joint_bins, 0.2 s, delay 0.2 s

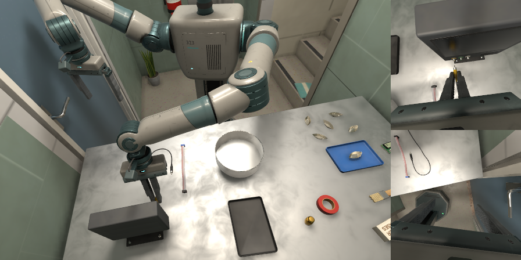R joints -14 129 28 124 -54 77 -136, 427 -353 228, 0 0 -100, 0 -100 0, 128. L joints 101 -2 -104 67 -94 80 -89, 736 -76 67, 32 12 -94, 36 -93 0, 10. Torso joints 627. Base. Camera 929 167 733, -59 -20 -78, -19 98 -10

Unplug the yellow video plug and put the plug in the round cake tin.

128 128 128 128 128 128 128 255 140 128 135 131 136 137 125 0 128 128 128 128
